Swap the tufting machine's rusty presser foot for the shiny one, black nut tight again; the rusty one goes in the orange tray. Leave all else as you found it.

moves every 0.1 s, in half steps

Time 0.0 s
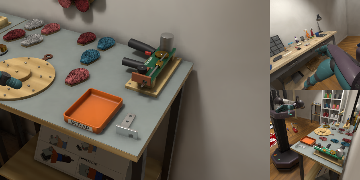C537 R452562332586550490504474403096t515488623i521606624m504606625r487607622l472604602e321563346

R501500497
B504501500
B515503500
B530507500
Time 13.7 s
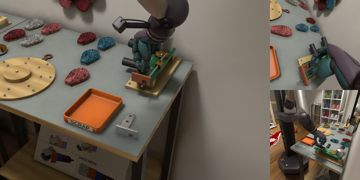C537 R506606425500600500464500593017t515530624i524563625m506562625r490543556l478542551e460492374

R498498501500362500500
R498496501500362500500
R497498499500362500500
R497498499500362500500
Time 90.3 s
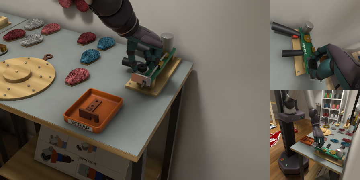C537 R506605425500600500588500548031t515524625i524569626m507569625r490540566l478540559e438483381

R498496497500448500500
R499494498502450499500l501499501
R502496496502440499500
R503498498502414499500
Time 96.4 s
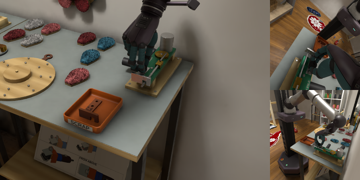C537 R506605425500600500447500415018t514530625i524562625m506564625r490542556l478542551e459519395

hold
R499498498500490500500t501517495i499493498r500501500e499500498
R497498499502474499500t500508498i500497499m500496498e491488501
R497498499502436499500t500499500i500501500m500501500r500499500
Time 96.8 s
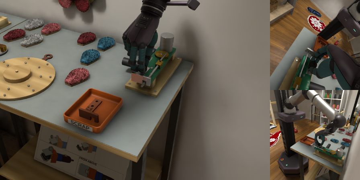C537 R506606425500600500450500413018t514530625i524562625m506564625r490543556l478542551e459518395

R497498499502398499500t500497500i500502500m500503500r500499500
R498498497499372498500t499496500i500504500m500504500
R499496498499360498500t499495500i500505500m500505500r500499502l500499501
R501496497499358498500t500497500i499506500r500499506l501498505e434410482
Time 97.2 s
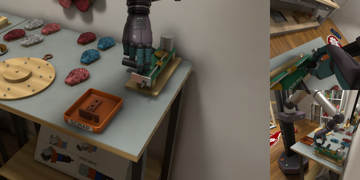C537 R506606425500600501511501401027t514525625i524567625m506568625r490542556l478542551e449507397

R501496497499358498500i500503500m501502500r500499505l500498504
R499496498499358498500t501500500l501498504
R497496499499358498500i500499500r500500502l500499504
R499496498499356498500r500500502e473428446
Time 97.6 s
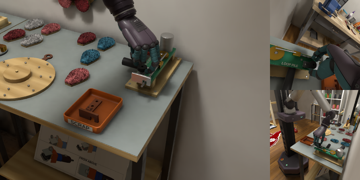C537 R506605425500600500580500440031t515524625i524570625m506570625r490541562l479539556e440493391

R499498498500356500500r500500502l500500503
R497498499500356500500r500500502
R496500498502360499500r500500502
R493500497500366500500t500501499r500500502
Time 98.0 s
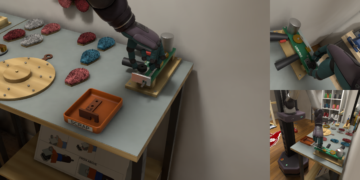C537 R507605426500600500598500518031t515523625i524569625m507570625r490541564l478539559e438484382

R492500495500372500500e483508518
R492498495500374500500e510518515
R495496496500368500500e540524503
R498496497503364501500
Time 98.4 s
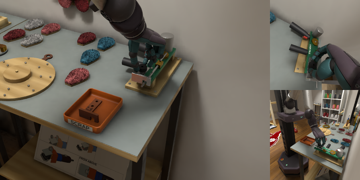C537 R506605426501600500561500580030t515524624i524569625m507570625r490541566l478539559e439486384

R498498494501360502500
R498500494501358502500
R496498493500358500500
R496500493500358500500
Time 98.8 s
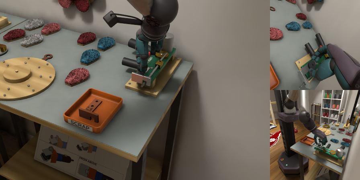C537 R506605426501600500484500599030t515524624i524569625m507570625r490541566l478539559e452493383

R496500493501358502500
R498500494499358503500
R498500494498360501500
R498500494498360501500
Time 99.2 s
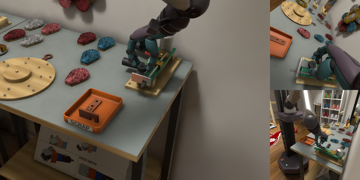C537 R506605426501600500417500555030t515524624i524569625m507570625r490541566l478539559e461507386

R500500496500360500500
R498500497498360501500
R499500498498362501500
R497498499498390501500
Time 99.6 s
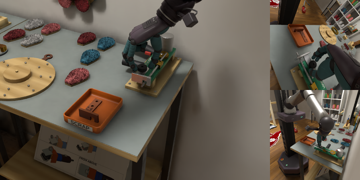C537 R506605425500600501403500477030t515524624i524569625m507570625r490541566l478539559e462520393

R499498498498434501500e479530530
hold
hold
hold
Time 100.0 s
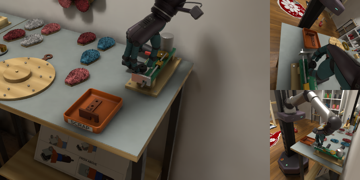C537 R506605425500600500413500450030t515524624i524569625m507570625r490541566l478539559e460523397

Ri500499500m500499500
R499500498500504500500t500504500i500495500m500495500
R499500498500508500500
R499500498500514500500i500495500m500495500
R498500497500526500500t500500501i500495500m500495500
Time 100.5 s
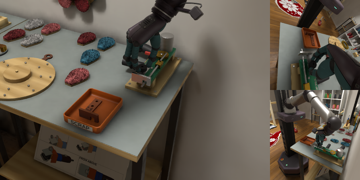C537 R506605425500600500412500453023t515527624i524564625m507565625r490541566l478539559e460524397

R498500497502560499500t500498500i500495500m500495500
R499500498502598499500t500503499i500499499m500499499
R502498499502624499500t501510498i499497499m499496498r500500498l501500498
R502498499501636502500t501516496i499494498m499493497r500500497
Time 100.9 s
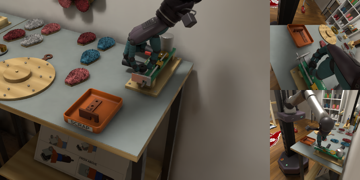C537 R506606425500600500400500498020t515528624i524562625m507564625r490541565l479539559e462519393

R500498500501638502500t501515496i499493498m499491497l501501497
R499498498500640500500t501515496i499490497m500489496r500500497e474414467
R500498500500640500500m500490496r500500497l501500498
R499498498500638500500l500500498
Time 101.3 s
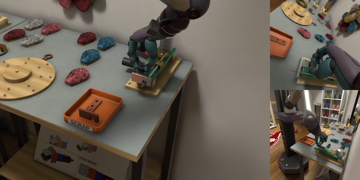C537 R506606425500600500430500571018t516529624i524561625m507563625r490541561l479540556e459505387

R499498498500638500500i498493497r500500497l500500498
R501498497499638498500
R501498497499638498500i498493498r500501497l500501498
R501498497499638498500
